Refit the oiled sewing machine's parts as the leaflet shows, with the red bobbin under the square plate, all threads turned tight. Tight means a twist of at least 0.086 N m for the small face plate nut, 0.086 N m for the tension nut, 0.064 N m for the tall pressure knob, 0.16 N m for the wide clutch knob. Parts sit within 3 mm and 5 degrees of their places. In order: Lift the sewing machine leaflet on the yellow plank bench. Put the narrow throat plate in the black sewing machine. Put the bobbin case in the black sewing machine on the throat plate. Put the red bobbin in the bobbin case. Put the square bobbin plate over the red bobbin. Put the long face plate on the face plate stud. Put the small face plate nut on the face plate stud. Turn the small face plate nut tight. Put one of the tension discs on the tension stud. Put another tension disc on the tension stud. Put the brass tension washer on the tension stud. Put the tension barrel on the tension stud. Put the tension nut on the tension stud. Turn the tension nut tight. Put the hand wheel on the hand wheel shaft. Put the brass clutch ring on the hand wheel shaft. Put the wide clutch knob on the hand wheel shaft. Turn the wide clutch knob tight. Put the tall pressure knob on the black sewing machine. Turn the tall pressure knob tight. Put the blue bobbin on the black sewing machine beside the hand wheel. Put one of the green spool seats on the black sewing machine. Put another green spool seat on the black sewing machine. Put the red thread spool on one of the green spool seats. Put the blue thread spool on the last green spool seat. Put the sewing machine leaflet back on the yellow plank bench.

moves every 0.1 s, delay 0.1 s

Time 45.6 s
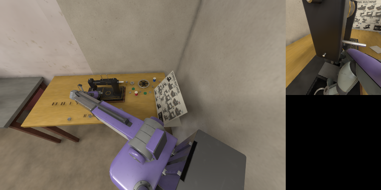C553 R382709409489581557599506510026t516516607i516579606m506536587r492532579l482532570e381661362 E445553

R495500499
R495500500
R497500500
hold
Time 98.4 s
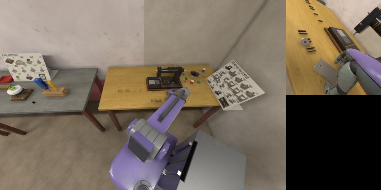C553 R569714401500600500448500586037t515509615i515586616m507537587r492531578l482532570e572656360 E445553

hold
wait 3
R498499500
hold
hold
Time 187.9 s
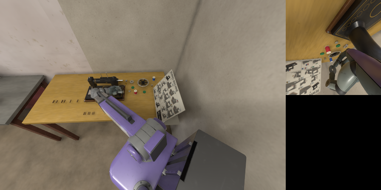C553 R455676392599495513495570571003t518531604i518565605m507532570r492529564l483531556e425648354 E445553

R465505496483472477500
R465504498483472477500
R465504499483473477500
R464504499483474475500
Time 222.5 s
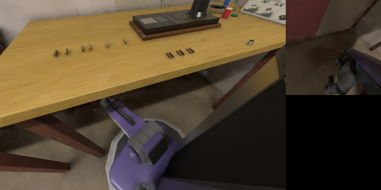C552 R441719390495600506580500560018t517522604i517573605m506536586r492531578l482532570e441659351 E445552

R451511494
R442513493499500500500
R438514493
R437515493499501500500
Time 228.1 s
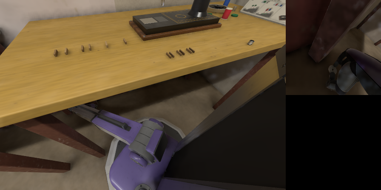C552 R372738385496600505581500558003t518531604i518565605m507533570r492528564l483531556e374678353 E445552

R538477485500487500500
R542478487500485500500
R542479488500485499500
R543480487500485499500
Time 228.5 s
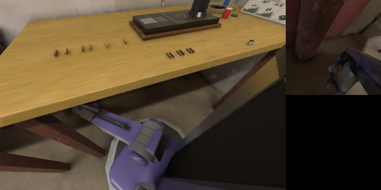C552 R385729379495600504571501570003t518531604i518565605m507533570r492528564l483531556e391670344 E445552

R542480487500485500500
R541480488500485500500
R534483490500488500500
R525487493500491499500
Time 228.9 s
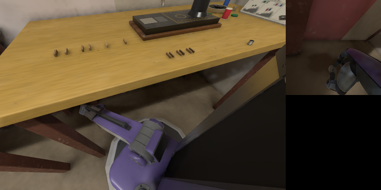C552 R402722374495600503555500584003t518531604i518565605m507533570r492528564l483531556e412662336 E445552

R514493496
hold
R500500500500500500500
hold
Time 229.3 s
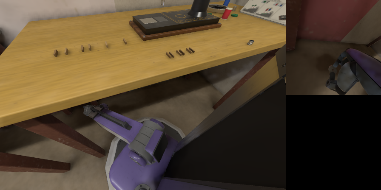C552 R409718373495600503548500588003t518531604i518565605m507533570r492528564l483531556e421659333 E445552

R500499500
B499499500
B495497502
B490494503
B484490505
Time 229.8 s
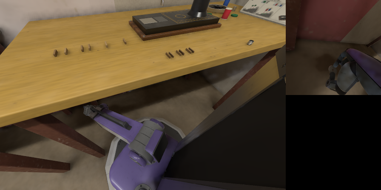C552 R409718372496600503548500588003t518531604i518565605m507533570r492528564l483531556e421659333 E445552

B478486507
B472483509
B468480510
B464477511
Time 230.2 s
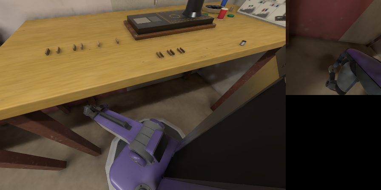C552 R409719372496600503548500588003t518531604i518565605m507533570r492528564l483531556e421660332 E445552

B459473513
B455471515
B450468516
B447466517
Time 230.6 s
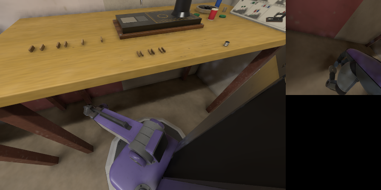C551 R412717377496600503548500588003t518531604i518565605m507533570r492528564l483531556e424658338 E445552

B444464518
B443463518
B441462519
B438460520
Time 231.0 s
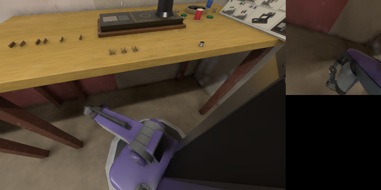C552 R409719369495600503548500588003t518531604i518565605m507533570r492528564l483531556e421660330 E445552

B437460520
B436459520
B436458521
B436458521
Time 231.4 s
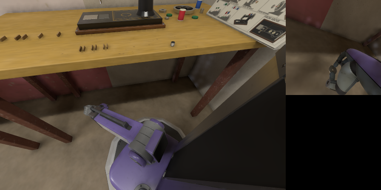C552 R409717372495600503548500588003t518531604i518565605m507533570r492528564l483531556e421657332 E445552

B438460520
B438461519
B440462519
B444463518
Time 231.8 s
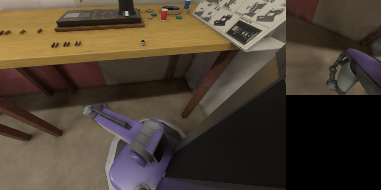C552 R409716374495600503548500588003t518531604i518565605m507533570r492528564l483531556e421656335 E445552

B446465517
B449467516
B453470515
B456472514
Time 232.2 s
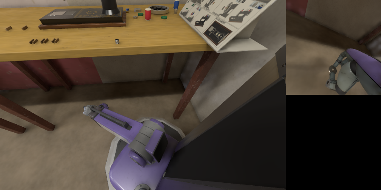C553 R408721372495600503548500588003t518531604i518565605m507533570r492528564l483531556e420661332 E445552

B460474513
B466478511
B470481510
Rt501506498i502492496 B475485508
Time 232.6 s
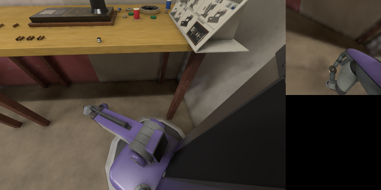C552 R408719373495600503548500588003t518531604i518565605m507533570r492528564l483531556e420660333 E445552

B481488506
B486491504
B492495503
hold
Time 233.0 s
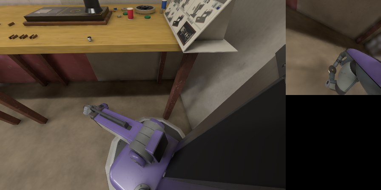C552 R405718374495600503549500587003t518531605i519564605m507533570r492528564l483531556e417659334 E445552

hold
R494495493501494499500
R486488484502487498500
R476480474504477496500
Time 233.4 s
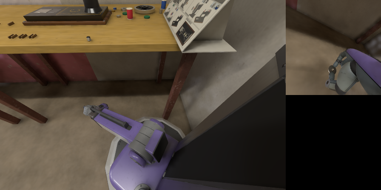C552 R404715372496600503546499589003t519530605i519564605m507533570r492528564l483531556e417656333 E445552

R470476467505471495500
R466473462506467494500
R465472460505467493500
R464472460505467491500
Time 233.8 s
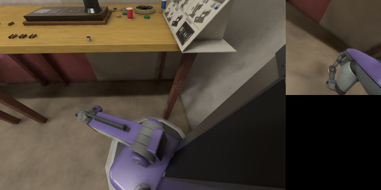C552 R394707361501600509512491599003t519530605i519564605m507533570r492528564l483531556e415650319 E445552

R463472460506468490500
R462472460506468490500
R463472460506468490500
R465473460506468489500
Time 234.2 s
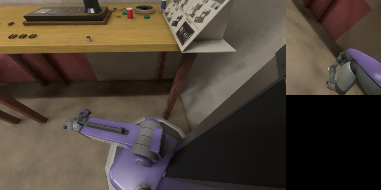C552 R380696345508598519467485593003t519530605i519564605m507533570r492528564l483531556e411643305 E445552

R465472459506467489500
R466473460507468489500
R466473461507469490500
R472478468506475491500
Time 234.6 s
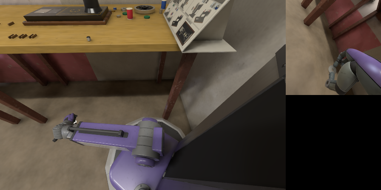C552 R366685330512594533429485568003t519530605i519564605m507533570r492528564l483531556e407635294 E445552

R479483476505482493500
R489491487503491496500
R495496495501496499500
hold
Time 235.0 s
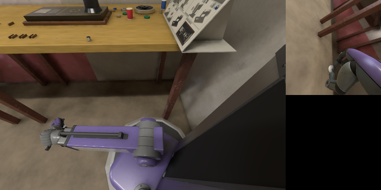C552 R357678320512589543412489547003t519530605i519564605m507533570r492528564l483531556e402630287 E445552

hold
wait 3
R501499500
hold
Rt499507496i500494497
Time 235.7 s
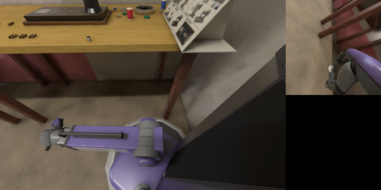C552 R357678320511590543412489546003t519530605i519564605m507533570r492528564l483531556e402630287 E445552

R501500501
hold
hold
R500498500
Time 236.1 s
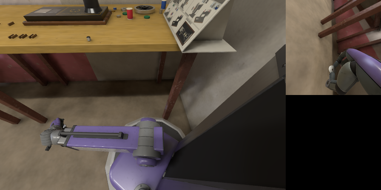C552 R357678320511590543412489546003t518531604i518565605m507533570r492528564l483531556e403630287 E445552

R500496500
R500492500e499493500
R500489500e499489500
R500485500e499485500
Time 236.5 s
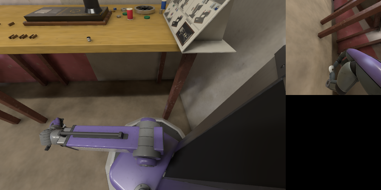C552 R357677320511590543412489546003t518531604i518565605m507533570r492528564l483531556e403630287 E445552

R500483500e499483500
R501480500e500480500
R501476500e500476500
R500472500e500473500
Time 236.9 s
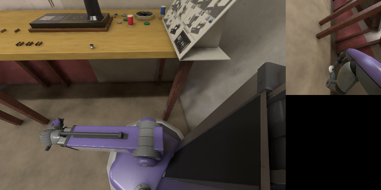C552 R360681321512590543412489546003t518531604i518565605m507533570r492528564l483531556e405634289 E445552

R500470500e500472500
R500470500e499472500
R501475500e500476500
R500476500e499477500
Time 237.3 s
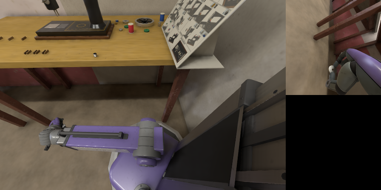C552 R358681322512590543412489547003t518531604i518565605m507533570r492528564l483531556e403635289 E445552

R500477500e499478500
R500480501e499481500
R501483501e499483500
R501484500e500484500
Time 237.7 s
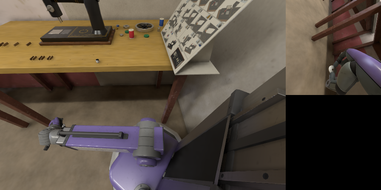C552 R359679320512590543412489547003t518531604i518565605m507533570r492528564l483531556e404633287 E445552

R500482500e499482500
R500478500e499478500
R500475500e499476500
R501478500e499478500
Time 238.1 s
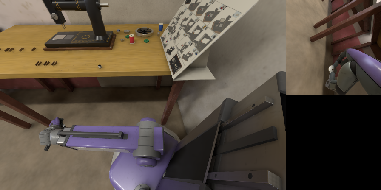C552 R363676319511590543412489546003t518531604i518565605m507533570r492528564l483531556e408630287 E445552

R500479500e499479500
R500477501e500478500
R500476501e499476500
R501475500e500476500
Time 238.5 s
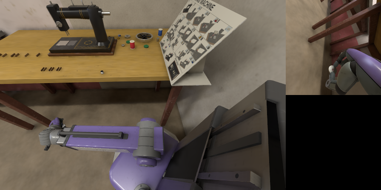C552 R359678323512590543413489547003t518531604i518565605m507533570r492528564l483531556e404631289 E445552

R501477500e500478500
R501480500e500481500
R500482500e499482500
R500479500e499479500
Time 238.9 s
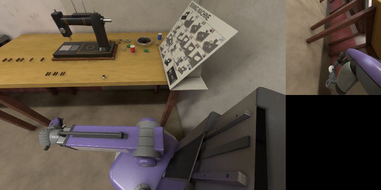C552 R359678322512590543412489547003t518531604i518565605m507533570r492528564l483531556e404632289 E445552

R500475500e499476500
R501477501e500478500
R501478501e500479500
R501479500e499479500
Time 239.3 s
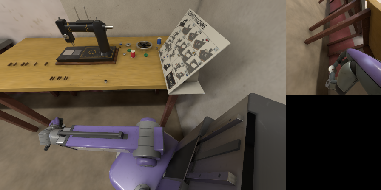C552 R359676319512590543412489547003t518531604i518565605m507533570r492528564l483531556e404630286 E445552

R500480500e499480500
R500477500e499478500
R500478501e499479500
R501479500e500480500
